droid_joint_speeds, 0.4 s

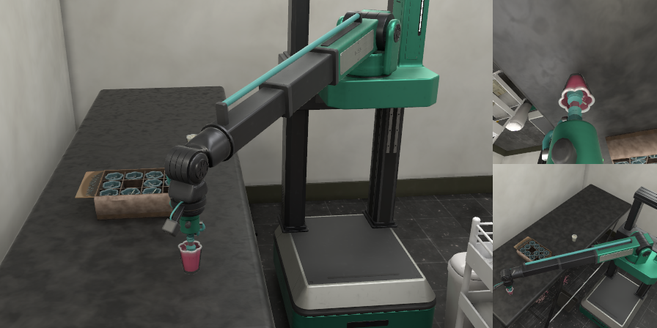R joints 38 82 221 215 0 -82 -31, 769 -553 712, 0 0 -100, -12 -99 0, 0. Torso joints 534. Camera 1777 -527 1314, -92 8 -38, 9 100 -1

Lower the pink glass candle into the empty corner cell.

[0.09, 0.18, -0.046, -0.046, 0.00, -0.18, -0.09, 1.00, 0.000]
